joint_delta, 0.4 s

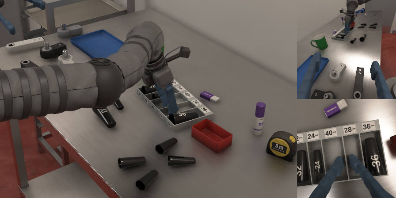R joints 81 8 -94 55 -134 82 32, 729 -40 872, 34 -2 -94, -5 -100 0, 16. L joints -9 63 23 96 -80 88 -111, 479 427 1036, 45 -81 -37, -89 -36 -29, 124. Camera 38 -1047 1668, 44 72 -53, 85 -52 1

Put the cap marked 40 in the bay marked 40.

R523508500521505523498540
